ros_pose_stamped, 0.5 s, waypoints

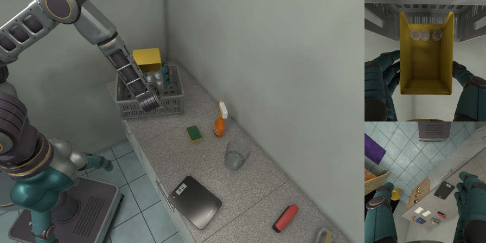R 609 -144 1357, 0 0 -100, 0 100 0, 202, tips 0 -119 232, 37 116 235, 0 116 235, -37 116 235. L 535 628 1180, -34 89 -31, -93 -37 -2, 142, tips 0 89 232, 37 -82 235, 0 -81 235, -37 -81 235. Camera 929 -270 1962, -13 60 -79, 97 23 2
right_pose: {position: {x: 0.6087, y: -0.1443, z: 1.3565}, orientation: {x: 0.000, y: 1.000, z: -0.001, w: 0.000}}
right_gripper: {position: 0.2017}
right_thumb: {thumb_x: 0.0000, thumb_y: -0.1191, thumb_z: 0.2321}
right_index: {index_x: 0.0368, index_y: 0.1164, index_z: 0.2347}
right_middle: {middle_x: 0.0000, middle_y: 0.1164, middle_z: 0.2347}
right_ring: {ring_x: -0.0368, ring_y: 0.1164, ring_z: 0.2347}
left_pose: {position: {x: 0.5347, y: 0.6277, z: 1.1796}, orientation: {x: -0.673, y: 0.452, z: 0.480, w: 0.335}}
left_gripper: {position: 0.1424}
left_thumb: {thumb_x: 0.0000, thumb_y: 0.0894, thumb_z: 0.2316}
left_index: {index_x: 0.0368, index_y: -0.0817, index_z: 0.2345}
left_middle: {middle_x: 0.0000, middle_y: -0.0813, middle_z: 0.2345}
left_ring: {ring_x: -0.0368, ring_y: -0.0809, ring_z: 0.2346}

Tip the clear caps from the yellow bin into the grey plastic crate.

right_pose: {position: {x: 0.6087, y: -0.1444, z: 1.3566}, orientation: {x: 0.000, y: 1.000, z: -0.001, w: 0.000}}
right_thumb: {thumb_x: 0.0000, thumb_y: -0.1190, thumb_z: 0.2321}
right_index: {index_x: 0.0368, index_y: 0.1163, index_z: 0.2347}
right_middle: {middle_x: 0.0000, middle_y: 0.1163, middle_z: 0.2347}
right_ring: {ring_x: -0.0368, ring_y: 0.1163, ring_z: 0.2347}
left_pose: {position: {x: 0.5515, y: 0.5821, z: 1.1716}, orientation: {x: -0.554, y: 0.379, z: 0.609, w: 0.423}}
left_gripper: {position: 0.1275}
left_thumb: {thumb_x: 0.0000, thumb_y: 0.0562, thumb_z: 0.2317}
left_index: {index_x: 0.0369, index_y: -0.0617, index_z: 0.2346}
left_middle: {middle_x: 0.0000, middle_y: -0.0618, middle_z: 0.2346}
left_ring: {ring_x: -0.0369, ring_y: -0.0619, ring_z: 0.2346}
